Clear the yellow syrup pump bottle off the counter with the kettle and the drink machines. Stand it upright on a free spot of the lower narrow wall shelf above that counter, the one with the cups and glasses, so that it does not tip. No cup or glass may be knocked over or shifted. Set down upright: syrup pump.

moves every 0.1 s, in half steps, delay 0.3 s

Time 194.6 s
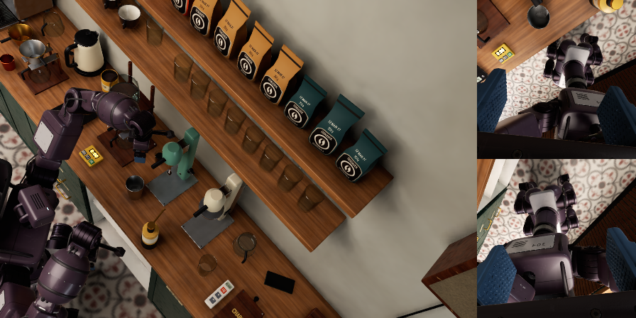C559 R460882356501600500497500400094e424873286 L492872455500600500497500400094e429868498

hold
R498496500e506502499 L496494500
R494484501500500498500e520506498 L492482501500500498500e490484497
R490470501e524500499 L490468499e483472494
R488460499500500498500e516488502 L490458499500500498500e483460490
R492452499e501472508 L492450499e486456485
R498446500500500500500e491460513 L498446500e492456481
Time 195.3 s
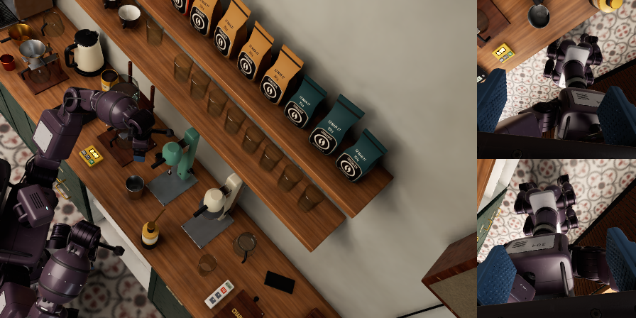C559 R459878356502600500497500400094e427873286 L490868455501600500497500400094e427865497

R502450502e487458511 L502450502500500500500e494456481
R504458502e485458508 L504458500e492458485
R502462500e485458508 L502460500e492458487
R502460498e487458506 L502460500e494458487
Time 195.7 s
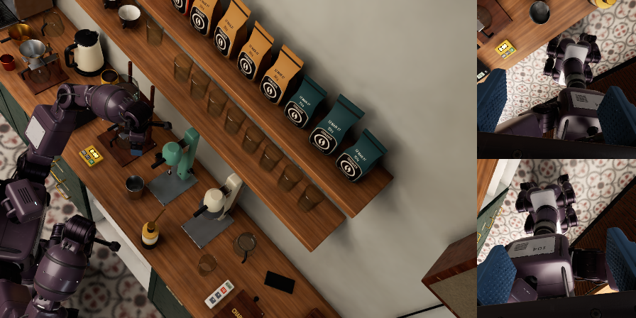C559 R457867356502600500497501400094e426866289 L489856455501600500497500400094e424855493

R504460500e489458507 L504460500e496458486
R506464499e491458505 L506466499e497460488
R506462499e492460505 L506466499e497460488
R504462500500500502500e494460505 L504462500500500502500e499460488
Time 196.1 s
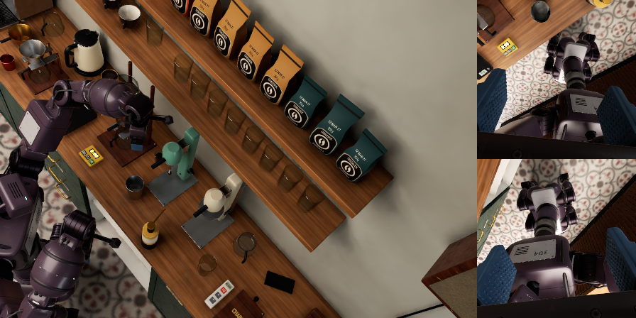C559 R458859356502600500497500400094e424859290 L489849455501600500497500400094e423848491

R502462500e494458505 L504462500e501460490
R504462502e496460504 L506462499e501460492
R506462501e498460504 L506462501e501460494
R506462499e498460502 L504462502e502460496
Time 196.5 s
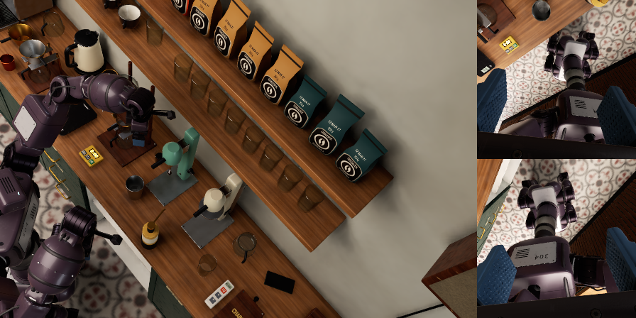C559 R459850356501600500497500400094e422848291 L490840454500600500497500400094e423837488

R504464500e500462500 L504466500e502460498
R502464500e500462500 L502466498e500460500
R502470500500500502500e500462496 L502472500e500462504
R500480500e500472496 L502480500e499470506
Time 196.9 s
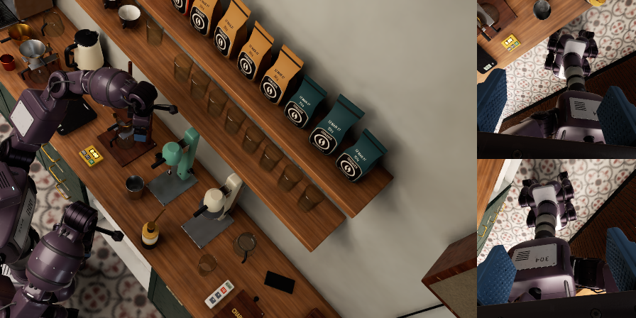C559 R460842356501600500497500400094e421841291 L491832455500600500497500400094e423830487

Re500486496 Le500486504
hold
hold
hold
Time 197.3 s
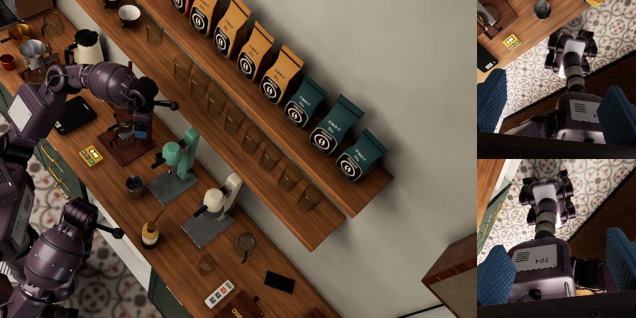C559 R460837356500600500497500400094e421833291 L492827454500600500497500400094e423822488

hold
L500514486494494503500
L501530470488486503500
L503546457484480504500
L504554449480476504500
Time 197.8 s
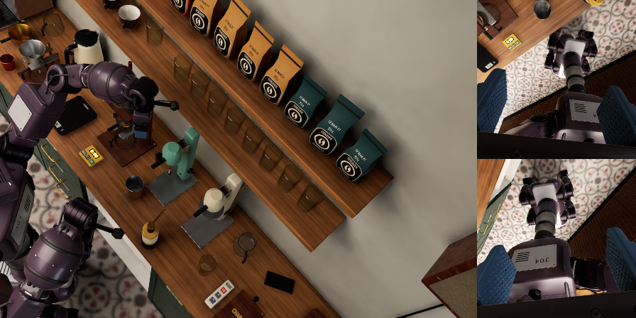C559 R460837356500600500497500400094e421833291 L492827454500600499498499400094e423823488

L504562441478474504500e502508516
L503566439476472505500e500508516
L501566439476472505500e500510518
L502566441476472505500e502512520
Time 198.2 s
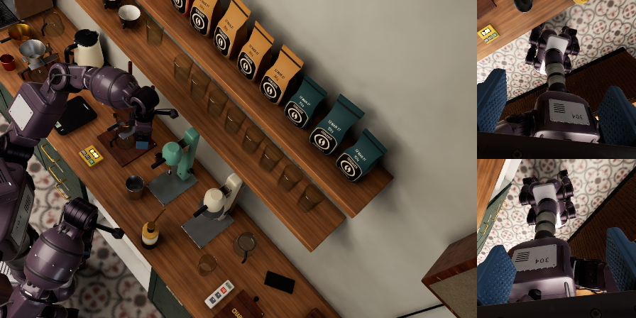C559 R460837356500600500497500400094e421833291 L492838444498599487513487402094e424825491

L502564441474472503500e504512520
L502564443474470503500e504512518
L502566443476470505500e504512516
L500566444476472505500e506512513
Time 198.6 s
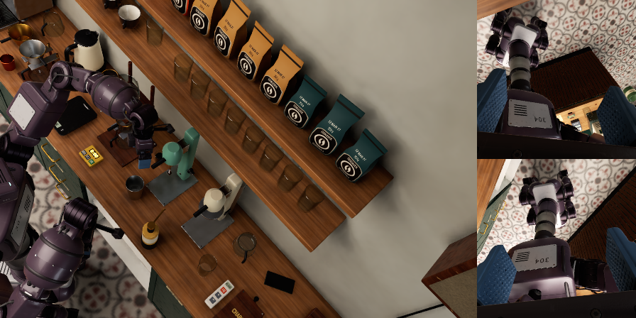C559 R460837356500600500497500400094e421833291 L493851433499596472531474409094e424826494

L500564446474472503500e503512512
L498564450474472503500e503510510
L497564452476470503500
L497562452476470503500
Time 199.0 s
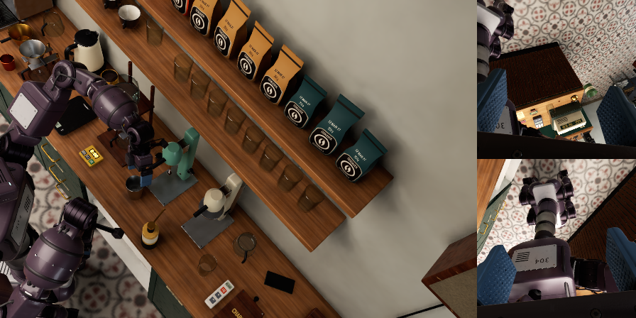C559 R460837356500600500497500400094e421833291 L493866419505589454553459426094e425830498

L497562454476472503500
L495564458476472503500
L496564460476470501500
L494562460476470501500
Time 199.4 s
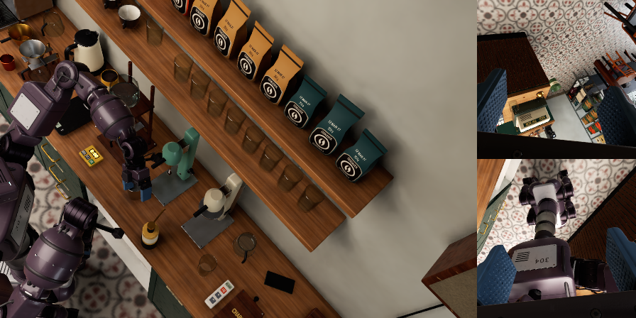C559 R460837356500600500497500400094e421833291 L492880408514580441568449448094e427831498

L492562463476472501500
L490564465476472503500
L490562469476472503500
L489560473476472501500
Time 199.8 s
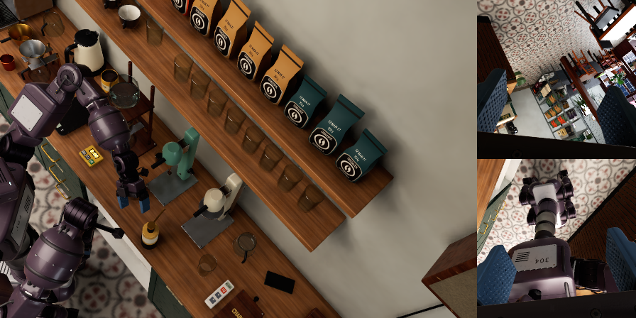C559 R460837356500600500497500400094e421833291 L491892401526570433577443470094e429831496

L487560477476472501500e525496449
L486560479476472501500e533508450
L486562483476470501500e539518453
L485562488476470501500e545528457
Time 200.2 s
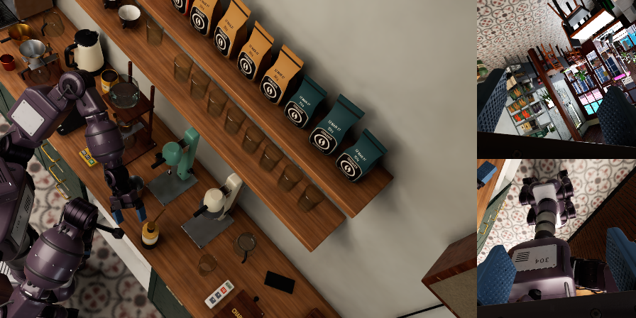C559 R460837356500600500497500400094e421833291 L488907393541556428581442501094e434829484

L483562492476472501500e550540462
L483560496476472501500e555552468
L482560502476472501500e559564471
L483560506476472499500e560574475
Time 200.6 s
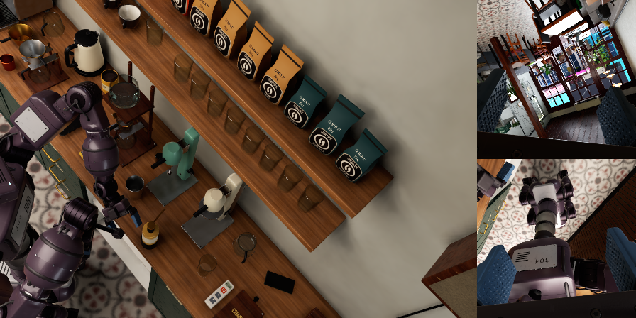C559 R460837356500600500497500400094e421833291 L485920390556544430579445529094e443835475

L483562510476472499500e560586479
L484564516474472499500e559596485
L484562522474474499500e551602492
L485564530474474499500e546608497
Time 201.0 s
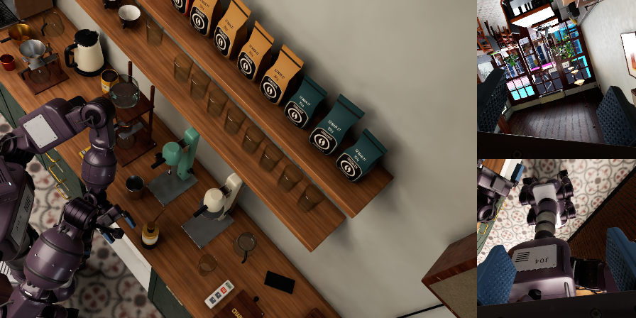C559 R460837356500600500497500400094e421833291 L481934390570532436570453554094e456851470

L490564535473474497500
L494566539473474497500
L499570544473474497500e520626532
L505570548473474497500e503646566
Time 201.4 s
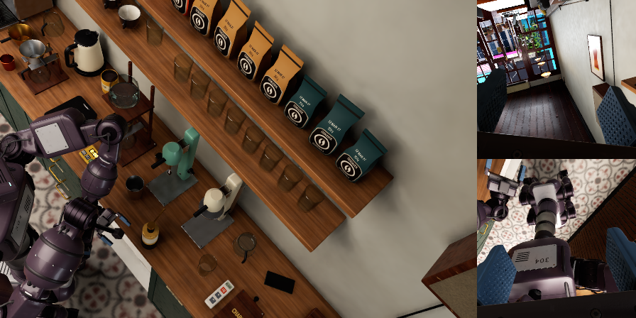C559 R460837356500600500497500400094e421833291 L478947395582520447557465575094e466874469

L513570549473476497500e484656590
L522570552473478497500e474632577
L527564545475480497500e477594545
L528558535479482496500
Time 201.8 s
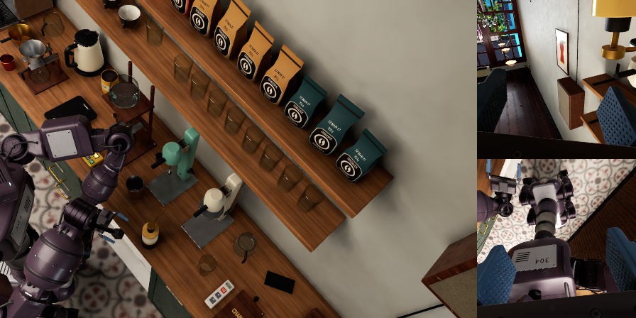C559 R460837356500600501497501400094e421833291 L478962405592509461540481590094e467904482

L525546527484486498500
L521536522488490499500
L513520513494494499500
hold
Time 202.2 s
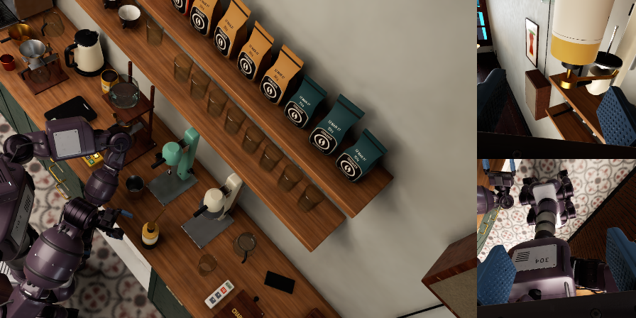C559 R460837356500600500497500400094e421833291 L484976414597501474526496597094e463921489

hold
hold
L525502491500498500500
L551502484500496500500
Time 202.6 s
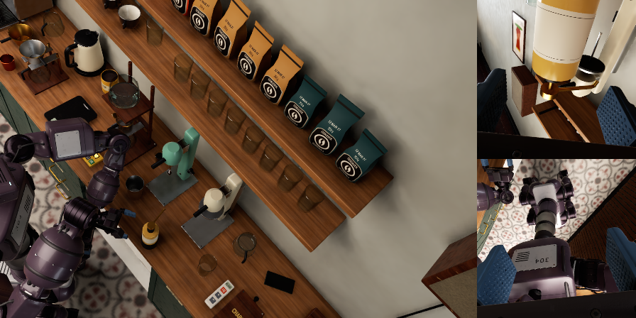C559 R460837356500600500497500400094e421833291 L486979416597499478522500597094e462923489

L570502482500492502500e509492477
L579502483498490502500
L575500488500492502500
L563500491
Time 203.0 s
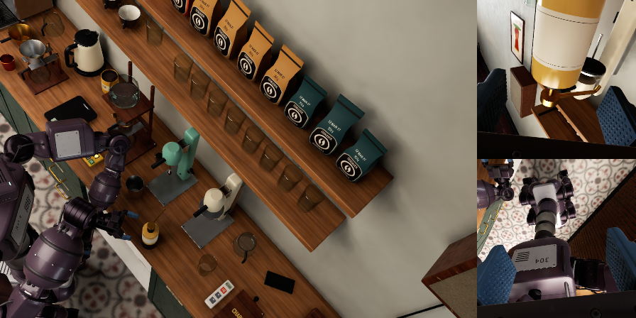C559 R460837356500600500497500400094e421833291 L493980414598500480520500598094e463922486

L549500492500500500500
L536500494
L520500498
hold
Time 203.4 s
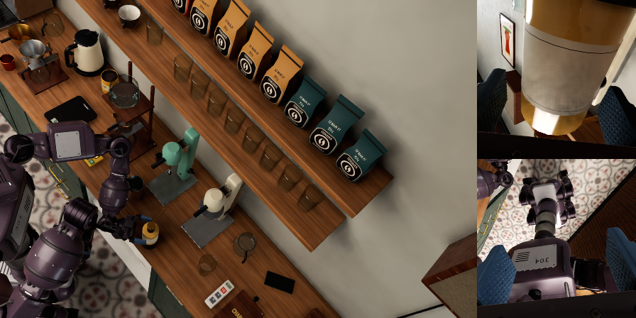C559 R460837356500600500497500400094e421833291 L508980411599500484516500599094e464922483

hold
hold
L500500498500500500460
L500500500500500500460
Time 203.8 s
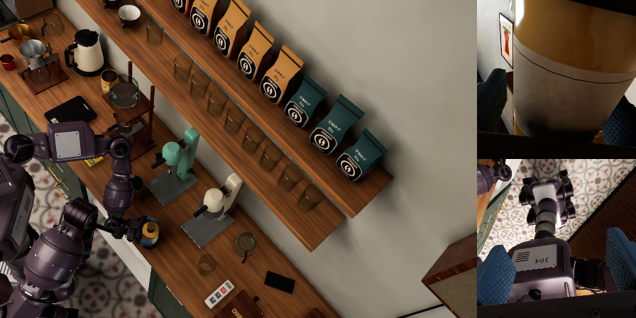C559 R460837356500600500497500400094e421833291 L512980411599500484516500599094e465922483

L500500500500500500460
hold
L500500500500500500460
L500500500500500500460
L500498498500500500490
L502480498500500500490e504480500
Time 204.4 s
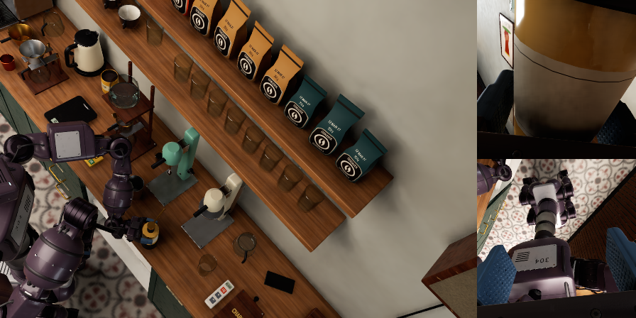C559 R460837356500600500497500400094e421833291 L512980411599500484516500599072e464922483

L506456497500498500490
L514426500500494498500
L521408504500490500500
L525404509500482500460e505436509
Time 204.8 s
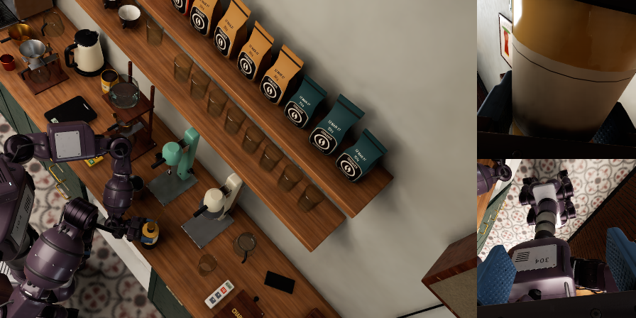C559 R460837356500600500497500400094e421833291 L512979411599501484516500599071e465921483

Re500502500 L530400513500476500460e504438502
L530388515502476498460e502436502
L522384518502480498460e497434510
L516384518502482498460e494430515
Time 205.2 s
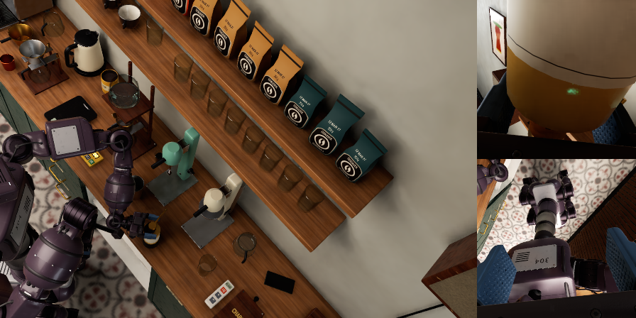C559 R460837356500600500497500400094e421833291 L516962412600501492508501600072e466909485

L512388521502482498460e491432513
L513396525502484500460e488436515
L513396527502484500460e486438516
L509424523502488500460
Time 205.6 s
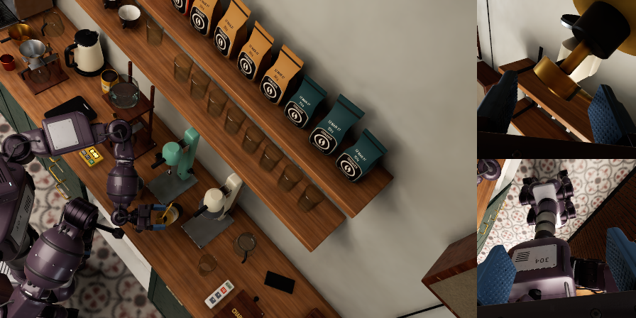C559 R459837356500600500497500400094e421833291 L521935416600501509491501600070e465892488

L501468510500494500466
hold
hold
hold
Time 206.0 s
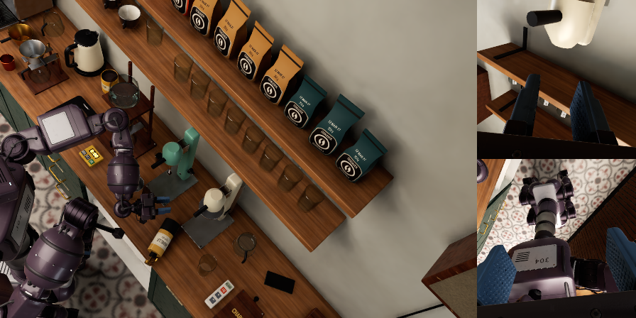C559 R460837356500600500497500400094e421833291 L524917421598501519481500598034e462882490

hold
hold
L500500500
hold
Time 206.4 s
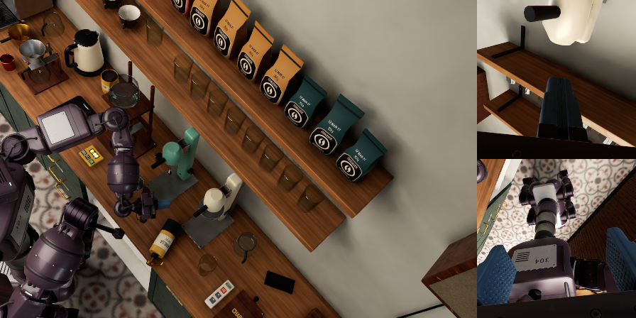C559 R460837356500600500497500400094e421833291 L524917421598501519481500598000e462883490

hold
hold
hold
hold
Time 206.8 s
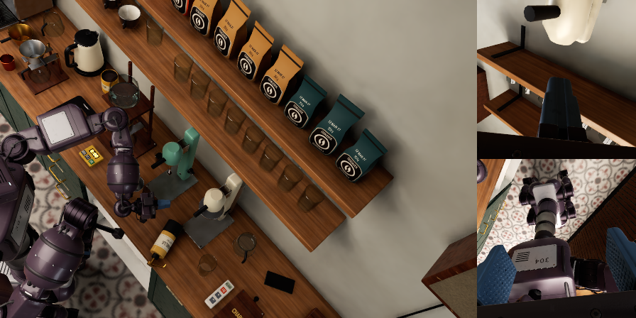C559 R460837356500600500497500400094e421833291 L524917421598501519481500598000e462883490

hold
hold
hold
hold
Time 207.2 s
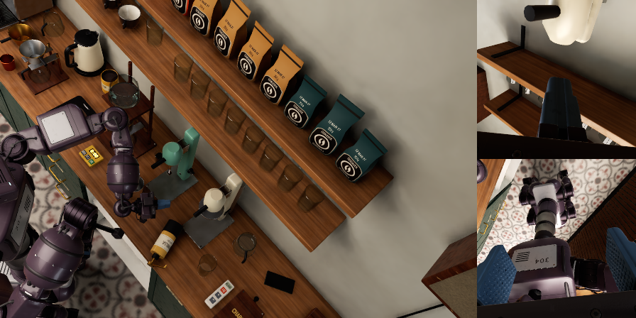C559 R460837356500600500497500400094e421833291 L524917421598501519481500598000e462883490

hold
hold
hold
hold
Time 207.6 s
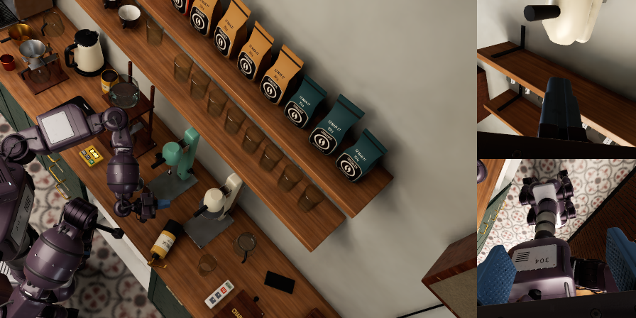C559 R460837356500600500497500400094e421833291 L524917421598501519481500598000e462883490

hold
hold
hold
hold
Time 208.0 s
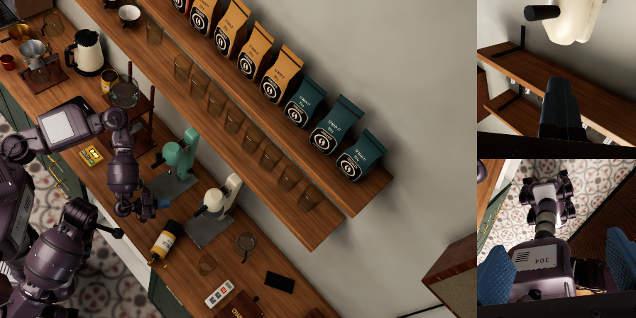C559 R460837356500600500497500400094e421833291 L524917421598501519481500598000e462883490

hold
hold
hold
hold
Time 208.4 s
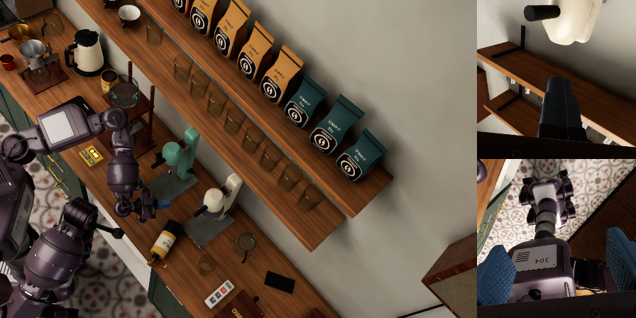C559 R460837356500600500497500400094e421833291 L524917421598501519481500598000e462883490

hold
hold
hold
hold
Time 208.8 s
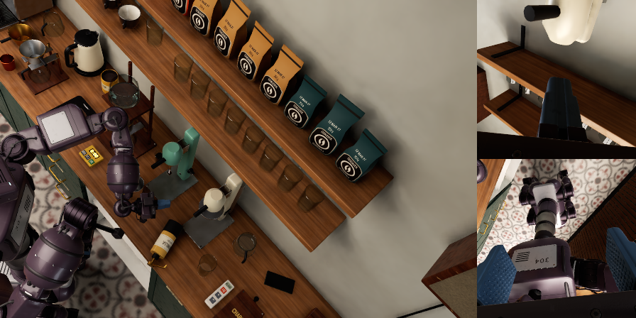C559 R460837356500600500497500400094e421833291 L524917421598501519481500598000e462883490

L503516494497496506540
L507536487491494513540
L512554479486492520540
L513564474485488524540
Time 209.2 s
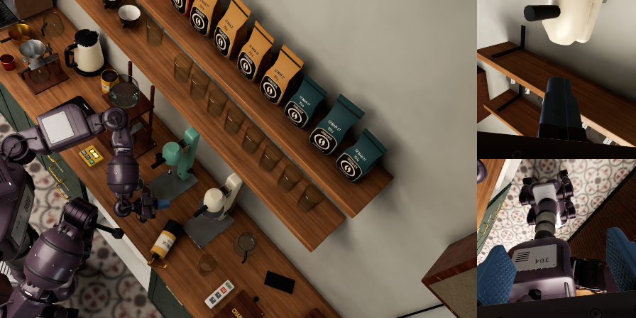C559 R460837356500600500497500400094e421833291 L524917421598501520480500598000e463883490

L513572470485486526540
L510572467485486526540
L510570467483484528540
L508566467483484528540
